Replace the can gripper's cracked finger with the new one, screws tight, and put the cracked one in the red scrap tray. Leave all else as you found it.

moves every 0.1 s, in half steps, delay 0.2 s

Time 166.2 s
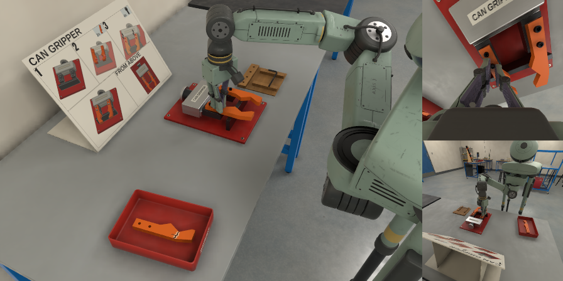C545 R503656444499600500582501558009e593605436

R503498499498492499505
R504498500500450500500
R505498503500404500500
R504502506500382500500e494544517
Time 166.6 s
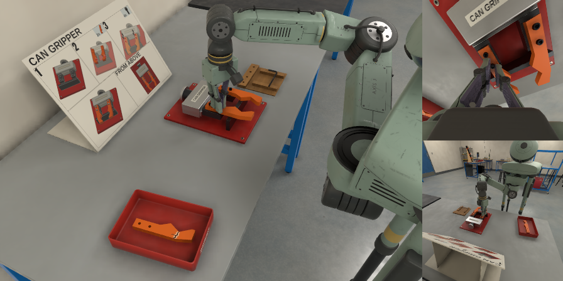C545 R503656444499600500573501568013e593607437

R501502507500378500500
R500500504503378499500e495514506
R500500504502380501500e497500501
R497500505500378500500e499490497
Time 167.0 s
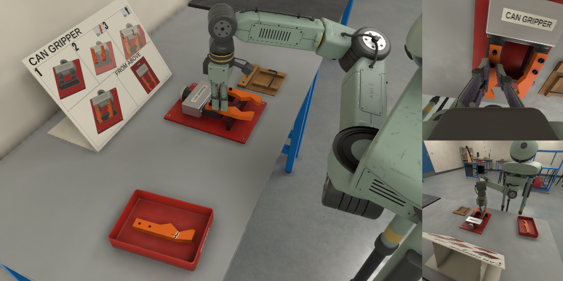C545 R504656445499600499505501600014e592615440

R497500507500378500500e496500500
R496500505500380500500e495502502
R496500503500396500493e496496500
R498500499502480501500e503478493
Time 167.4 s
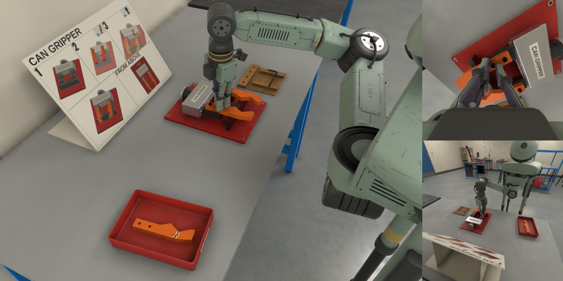C545 R503656446500600499425500566014e591614440

R504500497502566501500e509466486
R507500495500614500500e511458481
R507500495498622499500e507458481
R505500494498626499497e504482491
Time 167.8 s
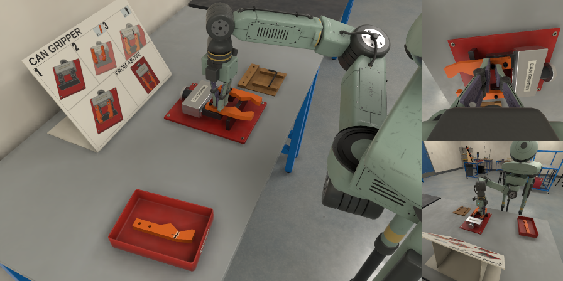C545 R503656446499600500426499568009e592608438

R503498493498622499500e503490495
R503498493498622499500e500500500
R502498492499622497500e497500501
R501498494499626497500e496502503
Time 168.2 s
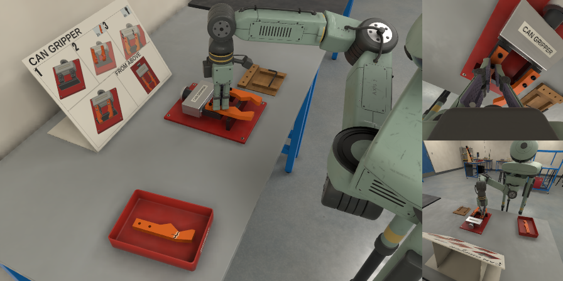C545 R503656445499600500507500600008e593605436

R501498494498604499505
R502498496500526500500
R504498500500436500500e499526511
R504500506500388500500
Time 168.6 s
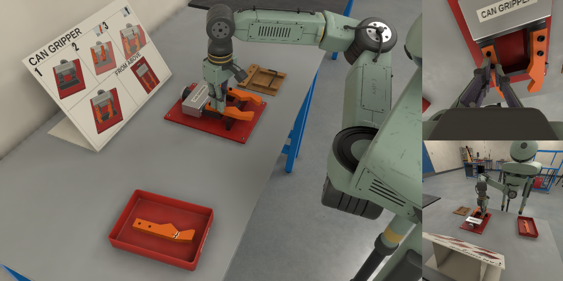C545 R503656444500600500575500566010e593606436

R503502508500380500500e492542516
R499502506500380500500
R499500506500380500500e496510505
R497500505500378500500e497500501
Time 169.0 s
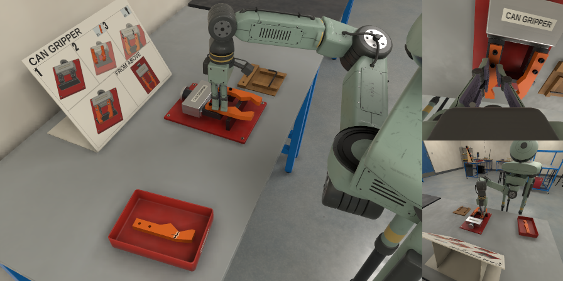C545 R504656445499600500506500600013e592615440

R497500505502376501500e497488496
R494500504502376501500e495502502
R496500503502396501493e495502502
R500500500500476500500e503484495
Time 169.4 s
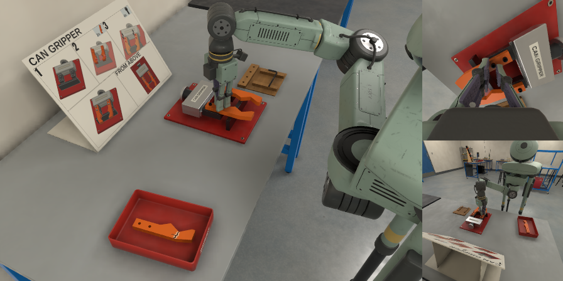C545 R503656446499600500426500567013e591614440

R503500499500568500500
R506500496499614497500e510456483
R507500495498624499500
R505500494500622500497e508476488
